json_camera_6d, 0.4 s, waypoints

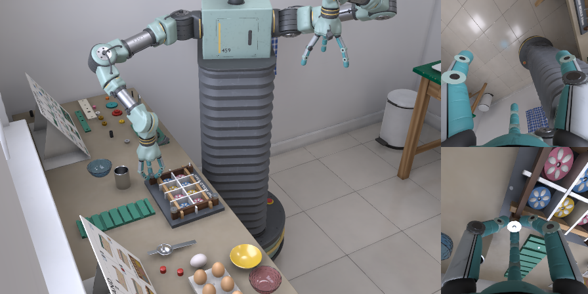R -268 106 1867, 1 82 57, 31 54 -78, 22, tips 0 -19 147, 16 10 147, -16 10 147. L 364 -312 1681, 1 82 57, -93 22 -30, 142, tips 0 82 147, 71 -41 147, -71 -41 147. Base. Camera 1200, -1 -83 -56
{"right": {"position": [-0.268, 0.106, 1.867], "rotation": [0.952, -0.182, 0.248, 0.307, 0.539, -0.784], "gripper": 0.022, "thumb": [0.000, -0.019, 0.147], "index": [0.016, 0.010, 0.147], "middle": [-0.016, 0.010, 0.147]}, "left": {"position": [0.364, -0.312, 1.681], "rotation": [0.375, 0.522, -0.766, -0.927, 0.219, -0.304], "gripper": 0.142, "thumb": [0.000, 0.082, 0.147], "index": [0.071, -0.041, 0.147], "middle": [-0.071, -0.041, 0.147]}, "base": [0.000, 0.000, 0.000]}

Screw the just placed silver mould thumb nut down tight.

{"right": {"position": [-0.269, 0.106, 1.867], "rotation": [0.818, 0.317, -0.480, -0.575, 0.471, -0.669], "gripper": 0.005, "thumb": [0.000, -0.008, 0.142], "index": [0.004, 0.003, 0.141], "middle": [-0.005, 0.002, 0.141]}, "left": {"position": [0.364, -0.312, 1.681], "rotation": [0.375, 0.523, -0.766, -0.927, 0.220, -0.304], "gripper": 0.142, "thumb": [0.000, 0.082, 0.147], "index": [0.071, -0.041, 0.147], "middle": [-0.071, -0.041, 0.147]}, "base": [0.000, 0.000, 0.000]}
